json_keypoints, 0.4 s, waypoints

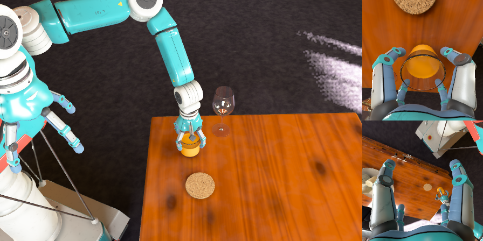R 354 18 502, 0 0 -100, 0 100 0, 126, tips 0 -73 123, 72 0 123, 0 72 123, -72 0 123. L 460 422 77, 0 0 -100, -27 -96 0, 92, tips 0 54 124, 51 0 124, 0 -52 124, -52 0 124. Camera 729 -190 908, -29 60 -74, 92 40 -4
{"right": {"points": [354.0, 18.5, 622.0, 353.9, -54.6, 502.0, 353.7, 91.5, 502.0], "thumb": [0.0, -72.5, 123.2], "index": [72.4, 0.0, 123.3], "middle": [0.0, 72.4, 123.3], "ring": [-72.4, 0.0, 123.3]}, "left": {"points": [459.6, 422.7, 197.0, 444.9, 368.3, 77.1, 475.3, 476.5, 76.9], "thumb": [0.0, 53.6, 123.7], "index": [51.3, 0.0, 124.1], "middle": [0.0, -52.2, 124.2], "ring": [-51.7, 0.0, 124.1]}}

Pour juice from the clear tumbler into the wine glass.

{"right": {"points": [353.7, 18.4, 622.3, 353.7, -54.6, 502.3, 353.6, 91.5, 502.2]}, "left": {"points": [459.4, 422.1, 176.6, 443.8, 364.6, 56.1, 476.5, 481.0, 57.0], "thumb": [0.0, 57.3, 122.7], "index": [57.3, 0.0, 123.0], "middle": [0.0, -57.2, 123.3], "ring": [-57.5, 0.0, 123.1]}}
